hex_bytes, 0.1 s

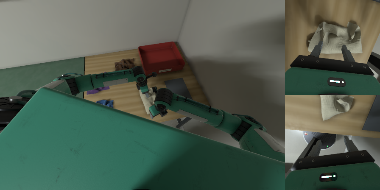R 93 650 217, 0 100 0, 88 0 48, 74. L 31 715 401, 25 97 -2, 20 -7 -98, 63. Base. Head 18 62. Camera 779, 0 88 47, 100 0 0

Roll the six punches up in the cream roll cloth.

7DC7FC7F97FF80189653D7F381983A81F82C80F637800800800800800
